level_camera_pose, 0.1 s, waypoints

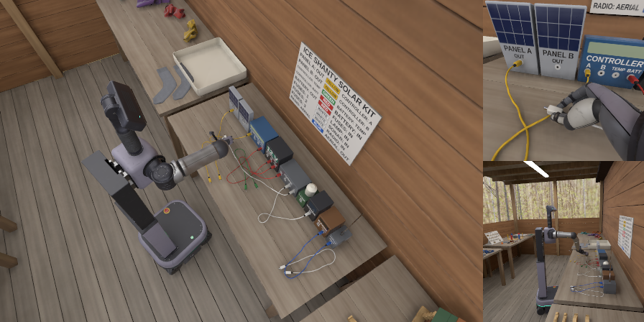R -83 1507 1079, -22 72 66, 95 0 32, 2, tips 13 29 104, 14 49 106, 5 37 57, -8 34 51. Base. Camera 2340, 1 86 52, 100 -1 0
R479877520478572566595500532002t500500500i500500500m500500500r500500500 B500500500

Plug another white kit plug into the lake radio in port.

R479870520477572566595500533000t503528487i505473486m500500498r500500498
